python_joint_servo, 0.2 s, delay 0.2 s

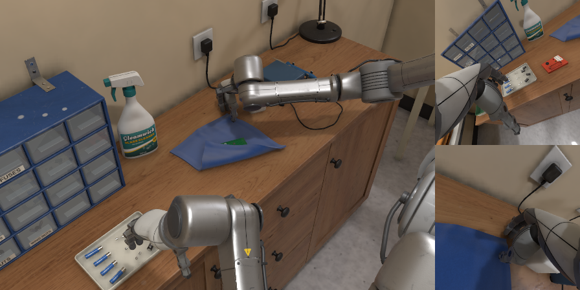R joints 41 24 -45 72 12 -77 75, 749 -215 20, -4 2 -100, 87 -49 -5, 42, tips 14 22 134, 25 80 135, 7 80 135, -11 80 131. L joints 2 43 -12 140 25 -91 39, 484 338 162, 0 0 -100, -100 0 0, 104, tips 9 10 133, 25 -112 135, 6 -113 135, -11 -113 131. Torso joints 795. Base. Camera 93 648 904, 46 -56 -69, -79 -62 -2
right.servo_j([0.715, 0.414, -0.790, 1.260, 0.213, -1.344, 1.312])
right.gripper.move(0.042)
right.move_thumb(0.014, 0.022, 0.134)
right.move_index(0.025, 0.080, 0.135)
right.move_middle(0.007, 0.080, 0.135)
right.move_ring(-0.011, 0.080, 0.131)
left.servo_j([0.032, 0.759, -0.202, 2.435, 0.444, -1.585, 0.674])
left.gripper.move(0.104)
left.move_thumb(0.009, 0.010, 0.133)
left.move_index(0.025, -0.112, 0.135)
left.move_middle(0.006, -0.113, 0.135)
left.move_ring(-0.011, -0.113, 0.131)
torso.move(0.795)
base.move(0.000, 0.000, 0.000)

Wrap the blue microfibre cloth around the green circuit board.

right.servo_j([0.699, 0.403, -0.798, 1.240, 0.171, -1.331, 1.353])
left.servo_j([0.034, 0.758, -0.204, 2.432, 0.444, -1.585, 0.674])
